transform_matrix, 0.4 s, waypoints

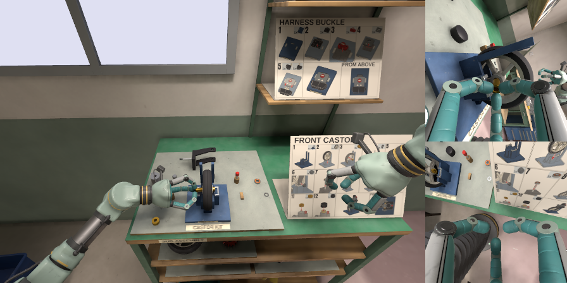R 434 -307 230, 28 28 -92, -20 -92 -34, 26, tips 0 -21 133, 18 10 132, -18 10 132. L 516 88 99, 36 -91 -23, 24 -15 96, 12, tips 0 14 132, 12 -7 133, -12 -7 133. Base. Camera 112 4 614, 80 5 -60, 6 -100 0
right matrix: 0.940 -0.197 0.277 0.434 -0.275 -0.920 0.278 -0.307 0.200 -0.338 -0.920 0.230; gripper: 0.026; thumb: 0.000 -0.021 0.133; index: 0.018 0.010 0.132; middle: -0.018 0.010 0.132
left matrix: 0.903 0.239 0.357 0.516 0.397 -0.146 -0.906 0.088 -0.165 0.960 -0.227 0.099; gripper: 0.012; thumb: 0.000 0.014 0.132; index: 0.012 -0.007 0.133; middle: -0.012 -0.007 0.133
base: 0.000 0.000 0.000

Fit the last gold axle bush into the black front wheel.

right matrix: 0.940 -0.198 0.277 0.434 -0.275 -0.920 0.278 -0.307 0.200 -0.338 -0.920 0.230
left matrix: 0.923 0.221 0.315 0.517 0.347 -0.126 -0.929 0.086 -0.166 0.967 -0.193 0.099; gripper: 0.000; thumb: 0.000 0.010 0.130; index: 0.005 -0.003 0.128; middle: -0.004 -0.003 0.128
base: 0.000 0.000 0.001
